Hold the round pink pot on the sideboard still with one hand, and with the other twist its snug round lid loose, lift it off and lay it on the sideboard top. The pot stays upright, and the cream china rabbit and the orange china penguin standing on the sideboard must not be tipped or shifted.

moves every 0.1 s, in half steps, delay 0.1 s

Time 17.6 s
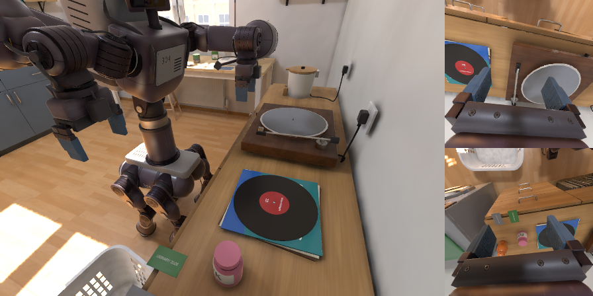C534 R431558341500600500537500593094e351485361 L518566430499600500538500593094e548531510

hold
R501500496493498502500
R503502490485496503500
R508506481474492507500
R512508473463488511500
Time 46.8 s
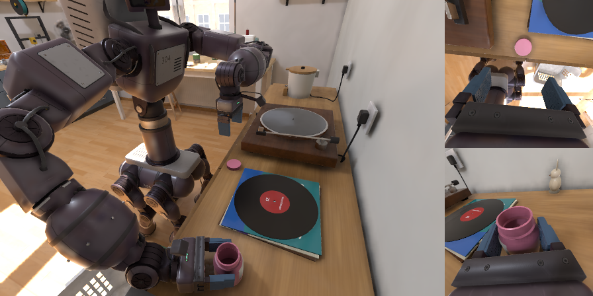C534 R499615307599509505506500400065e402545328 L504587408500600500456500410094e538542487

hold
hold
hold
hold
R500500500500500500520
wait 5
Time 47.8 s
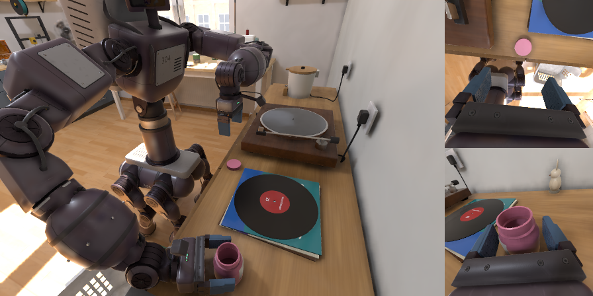C534 R499615307599509506506500400085e402545328 L504587408500600500456500410094e538542487

R497500500
R483498499
R463496498500500500510
R434486495
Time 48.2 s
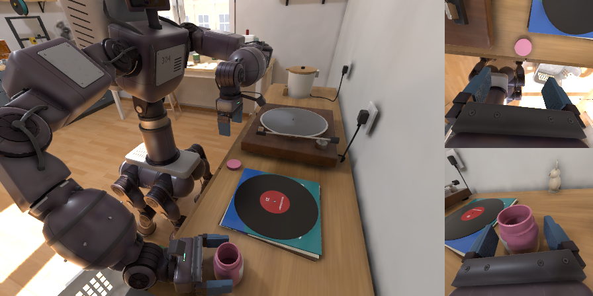C534 R498615307599509505505500400085e402544328 L504587408500600500456500410094e538542487

R411478492
R401470491
R403466492
R420468494
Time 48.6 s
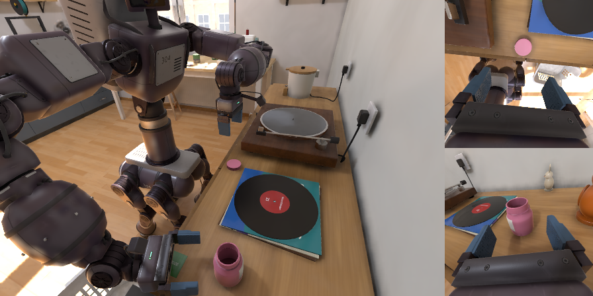C534 R479610305599509505505500400094e393535328 L504587408500600500456500410094e538542487

R441474496
R470486499
R488496498
hold
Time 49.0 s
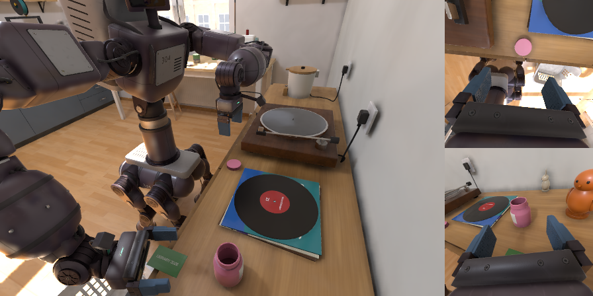C534 R468606305599509505505500400094e387526329 L504587408500600500456500410094e538542487

hold
hold
hold
hold
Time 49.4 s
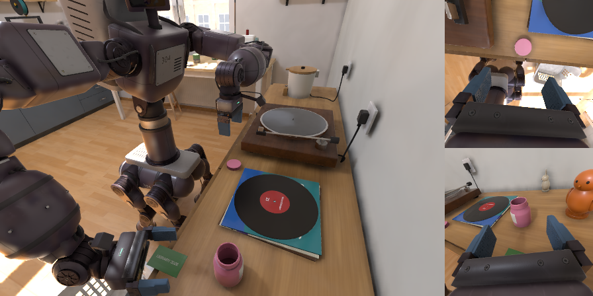C534 R468606305599509505505500400094e387526329 L503587408500600500456500410094e538542487

hold
hold
hold
hold
